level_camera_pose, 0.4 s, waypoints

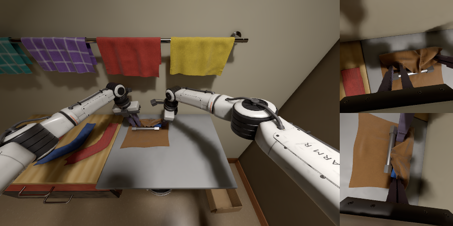R -36 518 477, -21 96 19, 0 -19 98, 2. L -203 513 467, 14 99 10, 99 -14 0, 23. Base. Head 0 42. Camera 1300, 0 67 74, 100 0 0
R491629369479596519500481598002 L449628367514599510599486500023 B500500500 E500500

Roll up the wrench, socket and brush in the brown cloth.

R491629369479596519500480598000 L449629367514599510599486500023
